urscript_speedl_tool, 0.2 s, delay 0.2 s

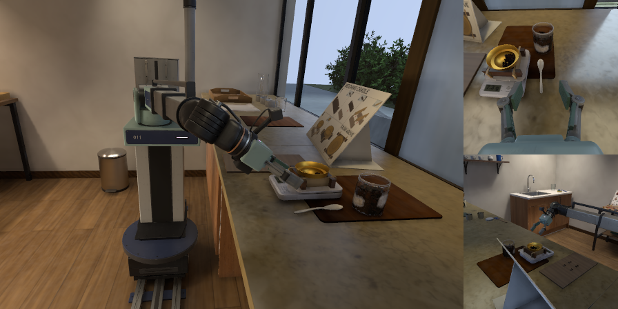R 145 249 567, 82 54 16, 20 0 -98, 67. Base. Camera 352, 2 34 94, 100 -5 0

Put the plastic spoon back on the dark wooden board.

halt
